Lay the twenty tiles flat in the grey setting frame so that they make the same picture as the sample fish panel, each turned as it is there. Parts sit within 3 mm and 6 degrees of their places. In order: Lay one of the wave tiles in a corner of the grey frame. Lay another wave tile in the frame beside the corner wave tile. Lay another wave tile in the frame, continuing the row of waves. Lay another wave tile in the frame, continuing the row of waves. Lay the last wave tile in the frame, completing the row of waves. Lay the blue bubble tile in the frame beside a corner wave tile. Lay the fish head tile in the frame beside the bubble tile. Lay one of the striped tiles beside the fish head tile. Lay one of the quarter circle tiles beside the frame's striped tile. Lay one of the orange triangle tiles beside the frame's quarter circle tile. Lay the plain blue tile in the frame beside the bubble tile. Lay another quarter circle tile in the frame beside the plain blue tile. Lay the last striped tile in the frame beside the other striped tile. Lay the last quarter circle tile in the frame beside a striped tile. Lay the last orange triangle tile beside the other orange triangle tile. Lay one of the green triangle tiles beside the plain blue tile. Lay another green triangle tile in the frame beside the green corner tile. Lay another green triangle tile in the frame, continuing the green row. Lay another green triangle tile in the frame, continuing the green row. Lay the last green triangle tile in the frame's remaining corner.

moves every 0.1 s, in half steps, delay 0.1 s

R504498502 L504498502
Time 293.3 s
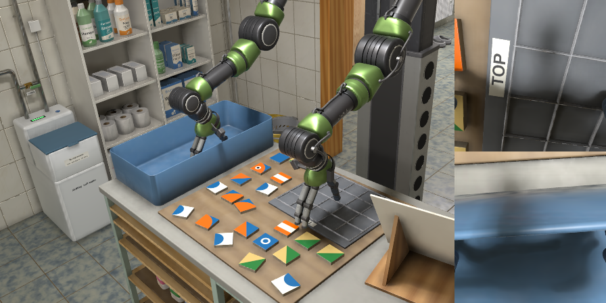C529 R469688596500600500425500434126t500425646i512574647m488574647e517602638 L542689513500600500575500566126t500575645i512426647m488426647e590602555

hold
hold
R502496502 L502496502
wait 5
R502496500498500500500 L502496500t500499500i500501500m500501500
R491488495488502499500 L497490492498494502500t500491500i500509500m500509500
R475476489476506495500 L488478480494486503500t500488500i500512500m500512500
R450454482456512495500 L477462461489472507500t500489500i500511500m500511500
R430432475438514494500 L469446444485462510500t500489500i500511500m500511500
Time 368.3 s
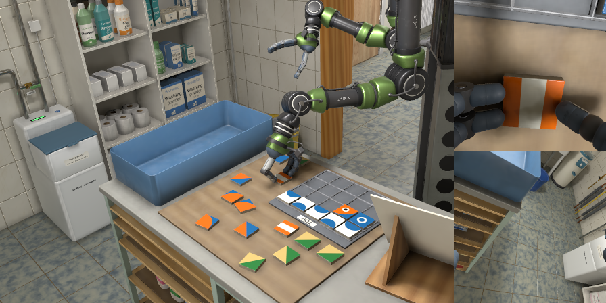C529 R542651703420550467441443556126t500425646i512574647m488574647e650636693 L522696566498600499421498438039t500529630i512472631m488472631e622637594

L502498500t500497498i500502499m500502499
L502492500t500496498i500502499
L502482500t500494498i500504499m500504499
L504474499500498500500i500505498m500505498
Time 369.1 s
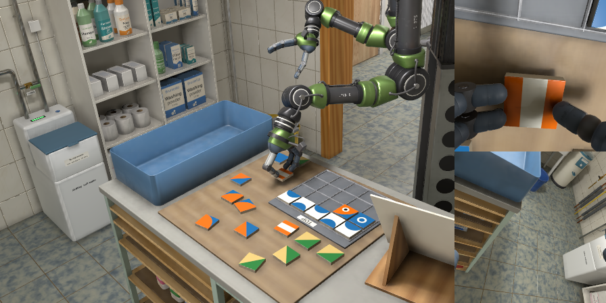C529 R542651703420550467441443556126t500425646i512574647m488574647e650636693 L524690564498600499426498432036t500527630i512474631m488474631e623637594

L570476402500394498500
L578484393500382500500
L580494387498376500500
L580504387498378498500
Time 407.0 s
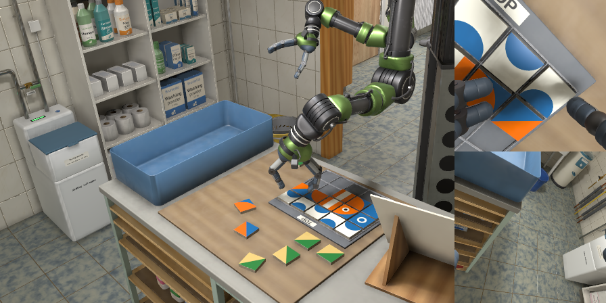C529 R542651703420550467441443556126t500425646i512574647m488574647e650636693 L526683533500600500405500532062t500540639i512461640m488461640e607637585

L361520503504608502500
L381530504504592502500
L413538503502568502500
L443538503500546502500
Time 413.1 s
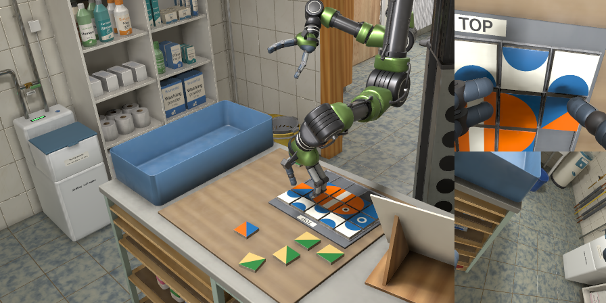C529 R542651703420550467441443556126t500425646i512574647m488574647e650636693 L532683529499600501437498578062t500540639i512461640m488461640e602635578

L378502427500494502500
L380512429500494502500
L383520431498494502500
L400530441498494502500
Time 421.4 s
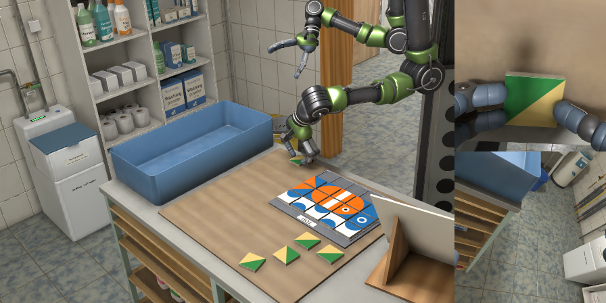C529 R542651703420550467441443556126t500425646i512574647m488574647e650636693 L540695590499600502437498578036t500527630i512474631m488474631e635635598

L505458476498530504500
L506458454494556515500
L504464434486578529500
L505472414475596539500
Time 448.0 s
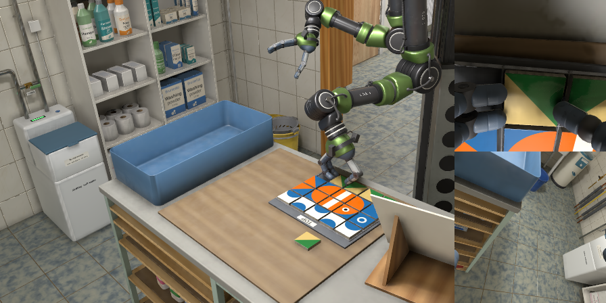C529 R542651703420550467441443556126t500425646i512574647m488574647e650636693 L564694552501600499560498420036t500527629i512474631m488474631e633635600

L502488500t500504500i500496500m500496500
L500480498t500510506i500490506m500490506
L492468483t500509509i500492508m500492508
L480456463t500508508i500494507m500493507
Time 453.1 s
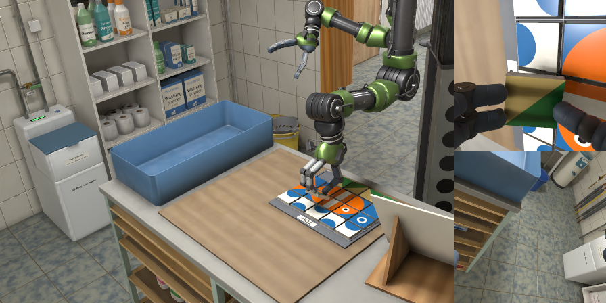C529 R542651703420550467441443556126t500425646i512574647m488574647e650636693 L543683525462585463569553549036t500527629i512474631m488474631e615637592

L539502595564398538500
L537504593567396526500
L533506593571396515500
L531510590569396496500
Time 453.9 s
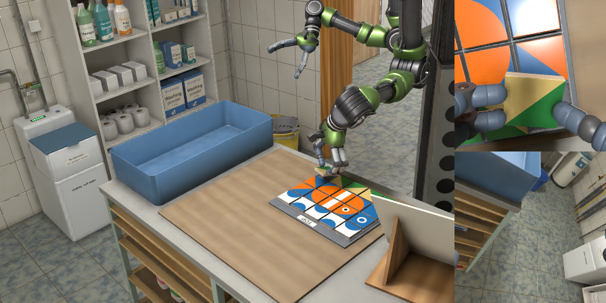C529 R542651703420550467441443556126t500425646i512574647m488574647e650636693 L555686557487599492458502591036t500527629i512474631m488474631e629635607

L512528530516464482500
L508520515507482493500
L505510507502492498500
hold
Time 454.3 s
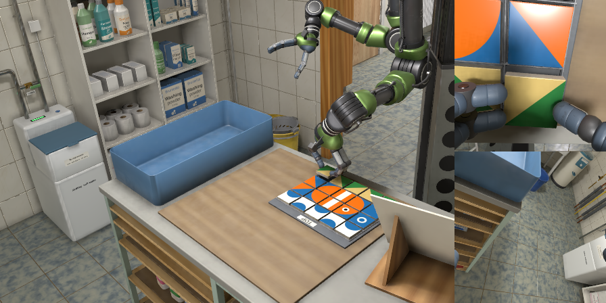C529 R542651703420550467441443556126t500425646i512574647m488574647e650636693 L557691562499600501440498580036t500527629i512474631m488474631e630635607

hold
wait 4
L500498498
hold
hold
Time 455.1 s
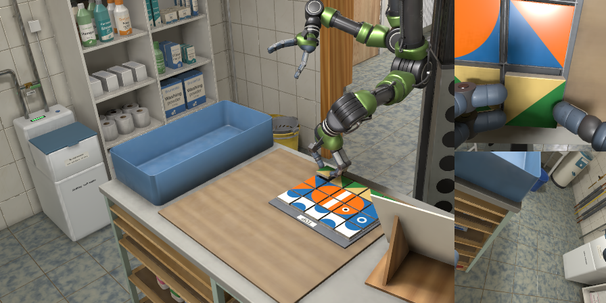C529 R542651703420550467441443556126t500425646i512574647m488574647e650636693 L557691562499600501439498580036t500527629i512474631m488474631e630635607

L502500500
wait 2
L504506500
L504514499
L504518499
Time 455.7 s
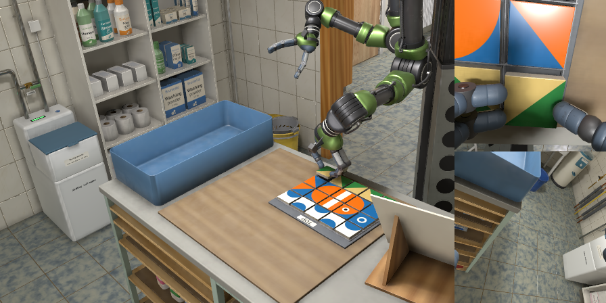C529 R542651703420550467441443556126t500425646i512574647m488574647e650636693 L557691562499600501439498580036t500527629i512474631m488474631e630635607

L502516498
hold
L502504500
hold
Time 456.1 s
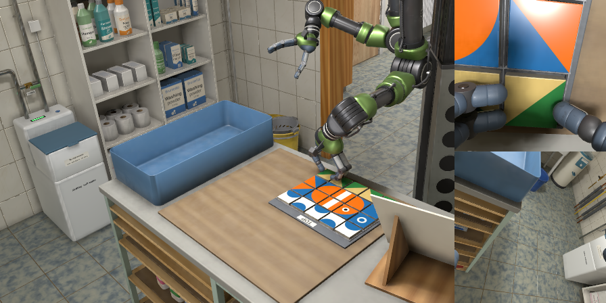C529 R542651703420550467441443556126t500425646i512574647m488574647e650636693 L557694561499600501439498580036t500527629i512474631m488474631e630635607

hold
L502500500t500496498i500503499m500503499
L502498500t500499500i500500501m500500501
L502496500t500502500i500498500m500498500
L502494500t500503500i500497500m500497500
L502488500t500506500i500495500m500495500
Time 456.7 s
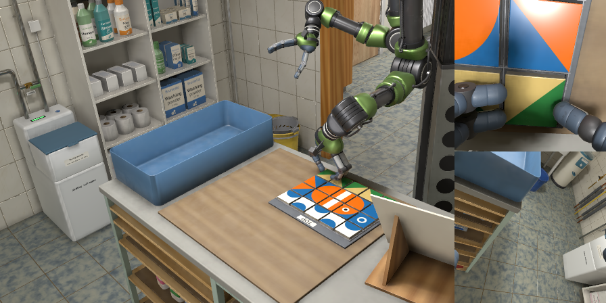C529 R542651703420550467441443556126t500425646i512574647m488574647e650636693 L558694562499600501439498580037t500528630i512473631m488473631e630635607

L500480498t500513511i500487511m500487511
L489466491496500498500t500518516i500480516m500480516
L476454479493500495500t500514513
L455442460489500493500t500508506
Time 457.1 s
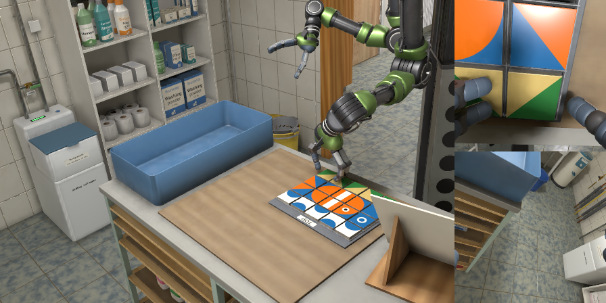C529 R542651703420550467441443556126t500425646i512574647m488574647e650636693 L557690561500600500439500580071t500544642i512456644m488456644e630635607

L436436444487500490500t500504501
L420434430487500490500t500502500
L411436423489500491500
L409442420489500491500
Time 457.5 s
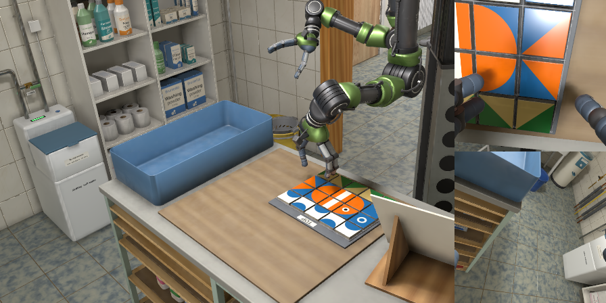C529 R542651703420550467441443556126t500425646i512574647m488574647e650636693 L545679551505600493440509579081t500549645i512451647m488451647e621637597

L409446420489500493500
L418452428491500493500
L429460437493500495500
L449470455
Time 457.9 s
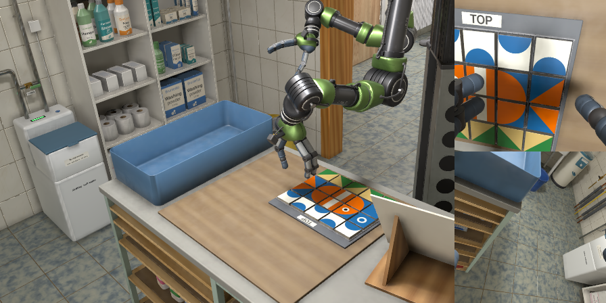C529 R542651703420550467441443556126t500425646i512574647m488574647e650636693 L530670537510599487440517578081t500550645i512451647m488451647e603636583

L467480470496500500500
L484488486
hold
hold
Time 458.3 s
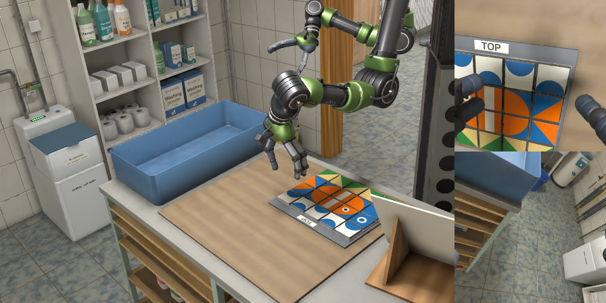C529 R542651703420550467441442556126t500425646i512574647m488574647e650636693 L524667532511598485440519578081t500550645i512451647m488451647e594633576

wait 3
L504498500
L504498502
hold
hold
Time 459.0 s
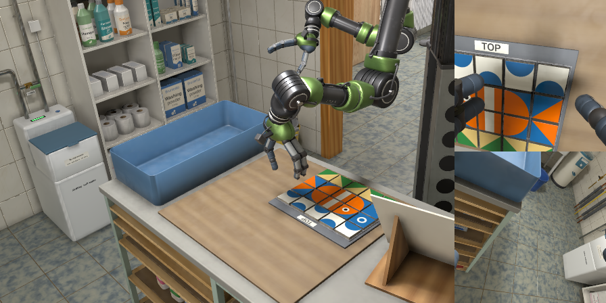C529 R542651703420550467441443556126t500425646i512574647m488574647e650636693 L524667532511598485440519578081t500550645i512451647m488451647e594633576

hold
hold
hold
hold
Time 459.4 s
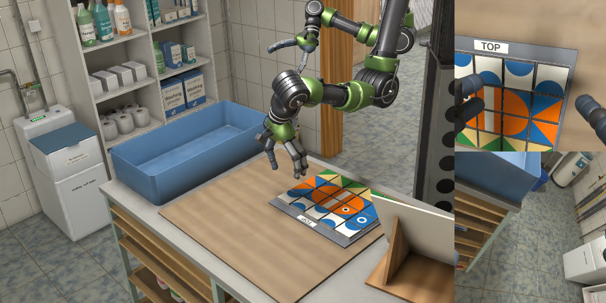C529 R542651703420550467441443556126t500425646i512574647m488574647e650636693 L524667532511598485440519578081t500550645i512451647m488451647e594633576

hold
hold
hold
hold
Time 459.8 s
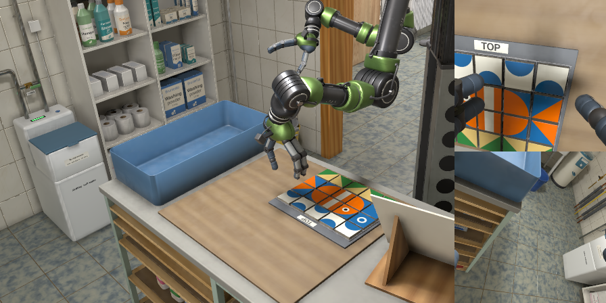C529 R542651703420550467441443556126t500425646i512574647m488574647e650636693 L524667532511598485440519578081t500550645i512451647m488451647e594633576

done
